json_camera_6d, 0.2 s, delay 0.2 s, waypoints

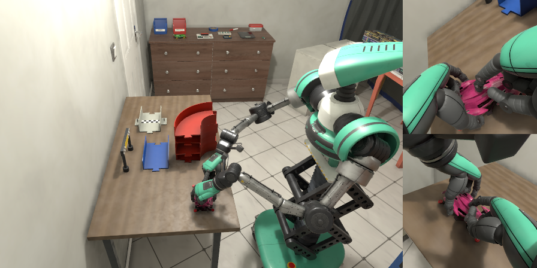R 57 222 1194, 10 96 26, -87 21 -44, 0, tips 33 78 95, 29 109 121, 5 41 64, -10 37 59, -22 37 55. L 7 273 1146, -2 72 70, 100 -2 5, 46, tips 14 -5 124, 15 -86 125, 6 -45 63, -10 -43 56, -22 -42 51. Base. Camera 1763, 2 -80 -59
{"right": {"position": [0.057, 0.222, 1.194], "rotation": [0.474, 0.186, -0.860, -0.875, 0.210, -0.437], "gripper": 0.000, "thumb": [0.033, 0.078, 0.095], "index": [0.029, 0.109, 0.121], "middle": [0.005, 0.041, 0.064], "ring": [-0.010, 0.037, 0.059], "little": [-0.022, 0.037, 0.055]}, "left": {"position": [0.007, 0.273, 1.146], "rotation": [-0.051, -0.695, 0.717, 0.998, -0.021, 0.051], "gripper": 0.046, "thumb": [0.014, -0.005, 0.124], "index": [0.015, -0.086, 0.125], "middle": [0.006, -0.045, 0.063], "ring": [-0.010, -0.043, 0.056], "little": [-0.022, -0.042, 0.051]}, "base": [0.000, 0.000, 0.000]}

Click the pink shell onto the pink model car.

{"right": {"position": [0.057, 0.230, 1.201], "rotation": [0.494, 0.212, -0.843, -0.864, 0.224, -0.450], "gripper": 0.000, "thumb": [0.033, 0.077, 0.095], "index": [0.029, 0.109, 0.121], "middle": [0.005, 0.041, 0.064], "ring": [-0.010, 0.037, 0.059], "little": [-0.022, 0.037, 0.055]}, "left": {"position": [0.007, 0.274, 1.147], "rotation": [-0.050, -0.690, 0.722, 0.998, -0.016, 0.054], "gripper": 0.030, "thumb": [0.014, -0.015, 0.124], "index": [0.015, -0.077, 0.125], "middle": [0.006, -0.045, 0.063], "ring": [-0.010, -0.043, 0.056], "little": [-0.021, -0.040, 0.052]}, "base": [0.000, 0.000, 0.000]}
